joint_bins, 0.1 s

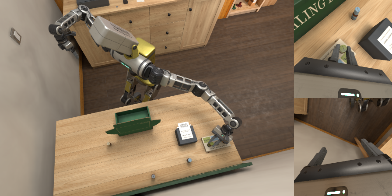R joints 31 113 -5 117 -59 104 -156, 269 -400 265, 0 0 -100, 0 100 0, 110. L joints 114 122 -94 51 107 -86 -77, 126 750 78, 61 -6 -79, -10 -99 0, 21. Torso joints 381. Base. Camera 499 559 1132, -31 -30 -90, -64 77 -4

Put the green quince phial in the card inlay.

128 128 128 128 128 128 128 255 129 127 126 126 128 129 127 31 128 128 128 128
